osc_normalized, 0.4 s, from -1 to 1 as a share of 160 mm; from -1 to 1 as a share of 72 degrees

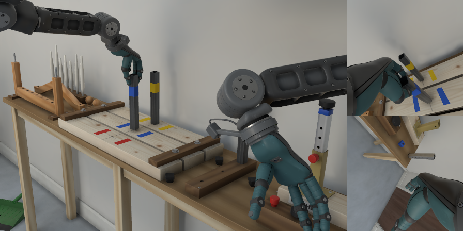R -236 -244 197, -76 -10 -64, 45 -79 -41, 96, tips 15 -12 123, 21 106 124, 4 106 125, -13 107 122. L 455 285 220, -2 1 -100, -95 32 2, 10, tips 18 -34 123, 25 -67 125, 6 -51 121, -10 -42 56. Base. Camera -816 -216 565, 91 25 -33, 27 -96 1

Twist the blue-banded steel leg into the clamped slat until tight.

[0.000, 0.000, 0.000, 0.000, 0.000, 0.000, -1.00, 0.000, 0.000, 0.000, 0.000, 0.000, 0.000, 0.000, 0.000, 0.000, 0.000, 0.000, 0.000, 0.022, -0.005, 0.000, -0.005, 0.005, -0.456, 1.00, 0.000, 0.000, 0.000, 0.000, 0.000, 0.000, 0.000, 0.000, 0.000, 0.000, 0.000, 0.000, 0.000, 0.000, 0.000]
